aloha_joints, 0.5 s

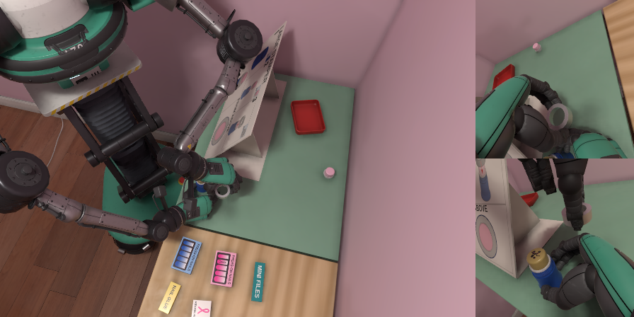R joints 71 6 -137 55 -152 -40 -72, 372 103 19, -62 51 -60, 64 77 0, 31, tips 16 23 124, 24 69 125, 6 69 125, -10 43 56, -22 41 51. L joints 59 29 -86 97 33 -106 131, 443 129 96, -1 -1 -100, -44 -90 1, 35, tips 16 -20 124, 24 -71 125, 6 -70 125, -10 -43 56, -22 -42 51. Torso joints 358. Base. Camera 723 -54 939, -35 29 -89, 62 79 2
[1.030, 0.502, -1.509, 1.686, 0.583, -1.854, 2.284, 0.37, 0.016, -0.020, 0.124, 0.024, -0.071, 0.125, 0.006, -0.070, 0.125, -0.010, -0.043, 0.056, -0.022, -0.042, 0.051, 1.238, 0.106, -2.388, 0.964, -2.646, -0.696, -1.257, 0.32, 0.016, 0.023, 0.124, 0.024, 0.069, 0.125, 0.006, 0.069, 0.125, -0.010, 0.043, 0.056, -0.022, 0.041, 0.051, 0.358, 0.000, 0.000, 0.000]

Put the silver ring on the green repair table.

[0.993, 0.449, -1.570, 1.405, 0.488, -1.532, 2.103, 0.21, 0.016, -0.037, 0.121, 0.023, -0.063, 0.123, 0.006, -0.063, 0.123, -0.010, -0.043, 0.056, -0.021, -0.041, 0.051, 1.233, 0.102, -2.391, 0.957, -2.647, -0.697, -1.254, 0.17, 0.018, 0.051, 0.115, 0.022, 0.053, 0.120, 0.005, 0.057, 0.121, -0.010, 0.043, 0.056, -0.021, 0.040, 0.052, 0.358, 0.000, 0.000, 0.000]
